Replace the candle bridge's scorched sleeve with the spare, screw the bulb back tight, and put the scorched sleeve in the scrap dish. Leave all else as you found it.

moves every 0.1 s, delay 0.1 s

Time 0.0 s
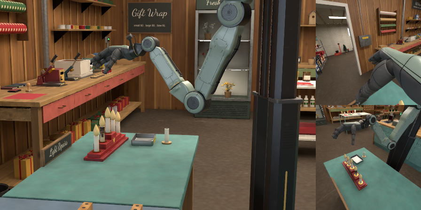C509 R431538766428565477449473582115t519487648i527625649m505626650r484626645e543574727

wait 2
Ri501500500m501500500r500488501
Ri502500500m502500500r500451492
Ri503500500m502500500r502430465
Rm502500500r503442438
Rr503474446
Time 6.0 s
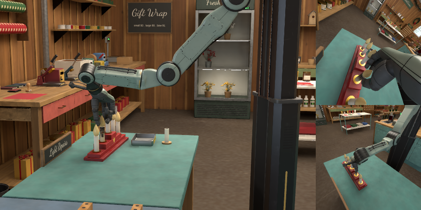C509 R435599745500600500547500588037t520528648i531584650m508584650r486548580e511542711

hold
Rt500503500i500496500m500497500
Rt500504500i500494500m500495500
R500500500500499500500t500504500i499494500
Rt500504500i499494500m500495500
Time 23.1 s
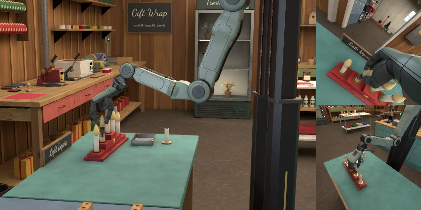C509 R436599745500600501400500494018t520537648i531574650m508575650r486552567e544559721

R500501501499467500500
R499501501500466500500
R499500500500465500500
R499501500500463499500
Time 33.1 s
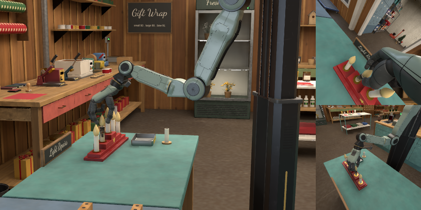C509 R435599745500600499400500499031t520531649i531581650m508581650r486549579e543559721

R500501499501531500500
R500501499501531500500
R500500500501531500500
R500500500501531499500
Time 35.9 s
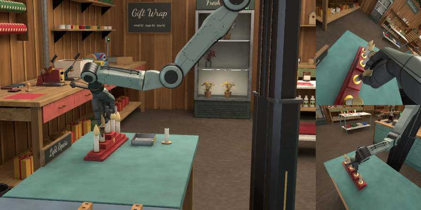C509 R435599745501600500523500597019t520538648i531575650m508576650r486549578e516546711

R501500500500463501500t500512497i499494498m500493498r500500496
R501500500500461501500r500500497
R501500500500461500500t500511497r500500497
R500500500500462500500r500501497
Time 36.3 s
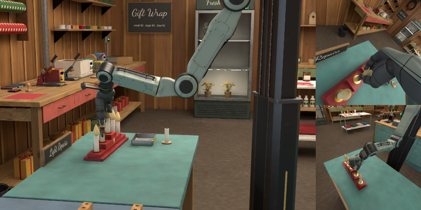C509 R435598745501600500471501596018t520538648i531575650m508575650r486549574e532556711

R500500500500463501500r500501497
R500500500500465501500
R500500500500467501500i499495499r500501497
R500500501500468501500
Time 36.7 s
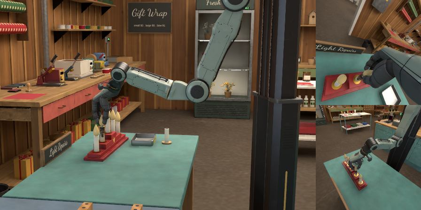C509 R435598745500600500425500567018t520538648i531574649m508575650r486550571e543560714

R500500501500468500500
R500500501500469500500r500501498
R500501501499469500500
R500501501499469500500
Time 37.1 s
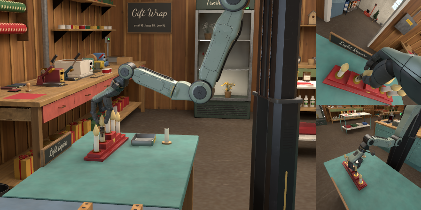C509 R436598745500600500402500518018t520538648i530574650m508575650r486551568e546561717

R500500501499469500500
R499500500500468500500
R499501500500467500500
R500501501499466499500
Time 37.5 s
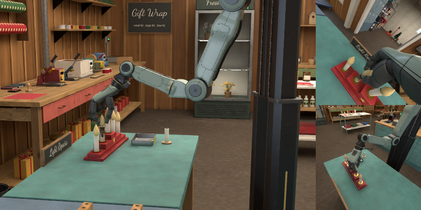C509 R436598745499600501405500469018t520537648i530574650m508574650r486551568e541558723

R499501501499465499500
R499501500500464499500
R500501500500462499500
R499501500499460499500
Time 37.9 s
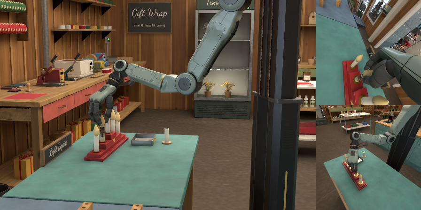C509 R435598745499600501431500428018t520537648i530574650m508574650r486551568e529551732

R499501500499461499500
R499501500500463499500
R499500500500465499500t498512497m500495498
R499500500500471498500
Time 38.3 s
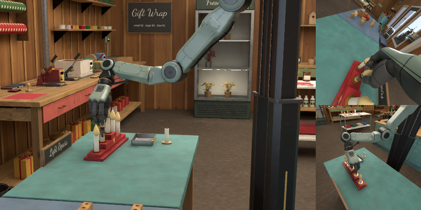C509 R435598745499600500480499402018t521537648i531574650m508574650r486551568e514538739

R499500499500479498500
R500499499500488499500
R500497499500495499500
hold
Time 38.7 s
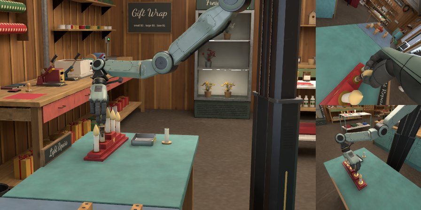C509 R435597745499600499501499400018t519538648i531574650m508575650r486551568e507531740

hold
R501500500501500499500
hold
hold
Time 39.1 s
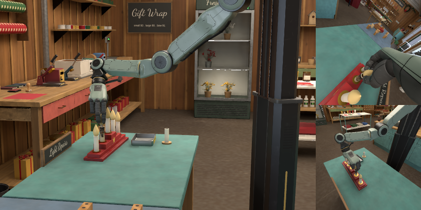C509 R435597745500600500501500400018t519538648i531574650m508575650r486551568e507531740

hold
hold
R500502499t500506499i500498500m500497499
R500503499t501500500i500499500m500499500
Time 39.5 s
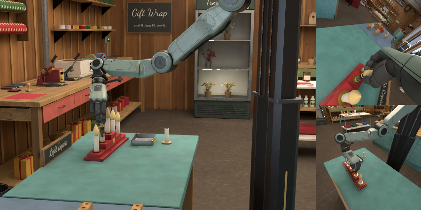C509 R435598745500600500501500400018t519538648i531574650m508575650r486551568e507531740

R500503500t500499500i500501500m500501500
R500504500
R500510500t500500499i500502500m500502500
R500516500t500499500
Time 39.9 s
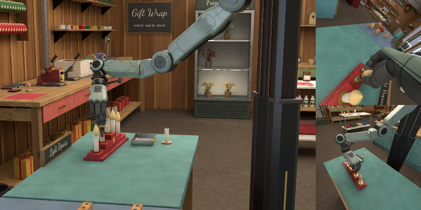C509 R435600745500600500501500400022t519536649i531576650m508577650r486551568e507530740

R500518499t500496500i500505500m500505500r500500501
R500516500t500495500i500505500m500505500r500498506
R500509500i500504500r500499506
Rt501498500i500502500r500499507
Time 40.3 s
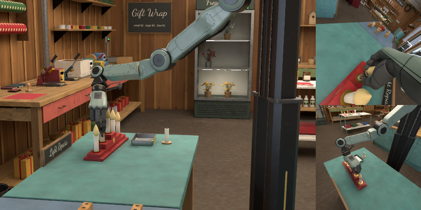C509 R435607745500600500501500400032t519531648i531581650m508582650r486550573e505529741

Rr500499506
Rr500499505
Rt500499500r500499503
hold
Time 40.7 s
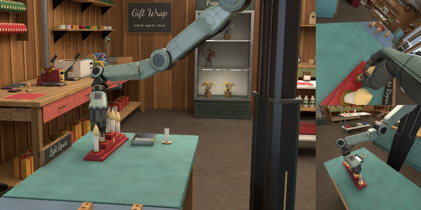C509 R435607745500600500501500400033t519530648i531582650m508582650r486548579e505529741

Rt500501500i500498500m500497499r500500501
Rt500504500i500495500m500494499
Ri500495500
Rt500504500i500495500m500496500
Rt500503500i500495500m500496500
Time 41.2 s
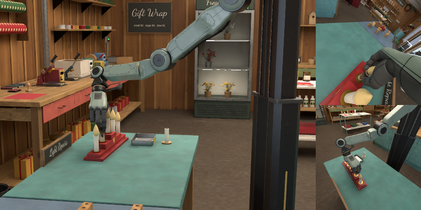C509 R435607745500600500501500400023t520534648i531576650m508576649r486549580e505529741

Rt500503500i500495500m500496500
Rt500503500i500494500m500496500
Rt500504500i500494500m500496500
Rt500504500i500494499m500496500
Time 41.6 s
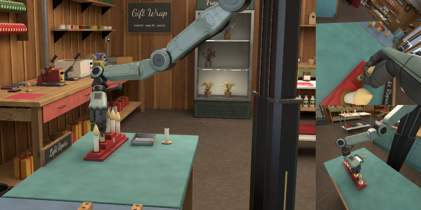C509 R435607745500600500501500400015t520537649i531570651m508571650r486549580e505529741

Rt500501500i499498499m500499500
Rt500506498i499496498m500498498r500500498
Rt501511497i498495498m500496498r500500496
Rt501513496i499493498m500495498
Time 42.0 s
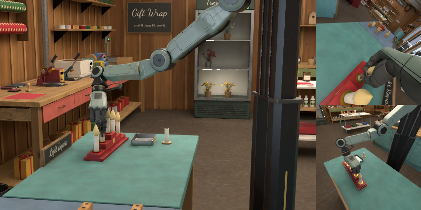C509 R435607745500600500501500400013t519538648i531569650m508571649r486549578e505529741

R500495500500501500500r500500496
R500490500500502500500m500495498r500500497
R500484500500503500500r500500497
R500478500500504500500i498493498r500501497
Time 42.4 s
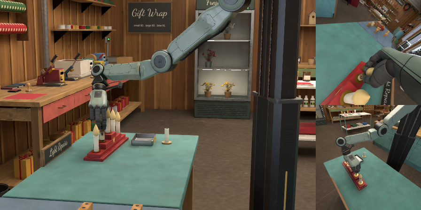C509 R435601745500600500498500400012t520539648i531569650m508571649r486549573e507531740

R500469500500506500500
R501461500500508500500m499494498r500501497
R504461501500511500500
R507468502500514500500r500501497
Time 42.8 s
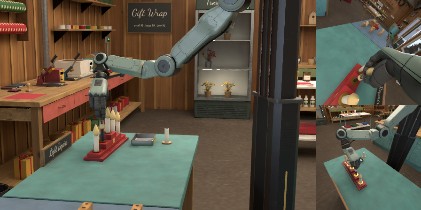C509 R436585746499600501483501401012t520539648i531569650m508570650r486550569e512537739

R513485505499517499500
R518502506499518499500
R520512507500518500500
R520514507500519500500
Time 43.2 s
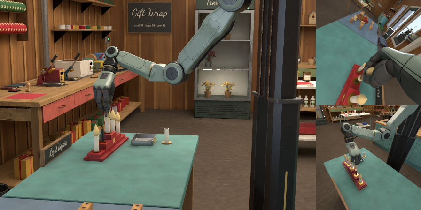C509 R443585748500600500460500408012t520539648i531569650m508570650r486551568e524546737

R519515507500519500500
R518515506500518500500
R519515506500518500500
R519515506500519500500
